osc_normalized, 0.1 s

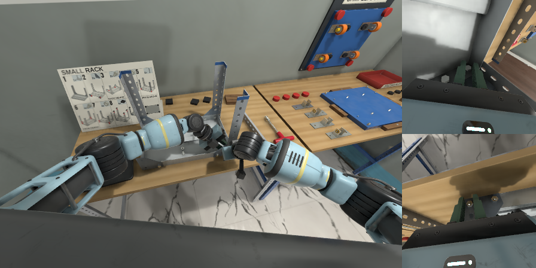R 512 -94 22, 42 10 -90, -28 96 -2, 19. L 545 -77 26, -3 -73 -68, 20 -67 71, 16. Base. Head 5 49. Camera 142 7 575, 66 5 -75, 8 -100 0

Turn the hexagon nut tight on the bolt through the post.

[-0.045, -0.020, 0.050, -0.007, -0.001, 0.015, 0.65, 0.018, 0.059, 0.053, 0.000, 0.000, 0.000, 0.71, 0.000, 0.000, 0.000, 0.000, 0.000]
